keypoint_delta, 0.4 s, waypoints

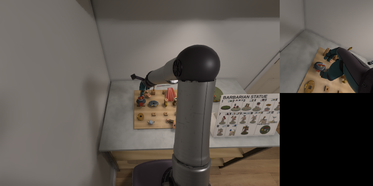R 12 636 575, -24 97 -10, 3 11 99, 44, tips 15 17 125, 24 76 125, 6 76 125, -10 40 66, -22 39 60. Base. Camera 828, 0 75 66, 100 0 0

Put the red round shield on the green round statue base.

R471509502573513519533500524t500500500m500500500r500500500l501500500
